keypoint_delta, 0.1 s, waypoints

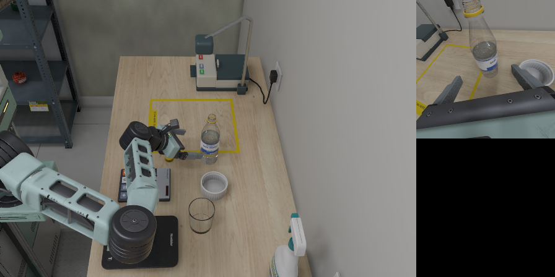R -11 993 870, 72 56 41, 50 -1 -86, 110. Camera 1107, 4 74 67, 100 -5 0

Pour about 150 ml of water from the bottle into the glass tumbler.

R507508503509493499503494496
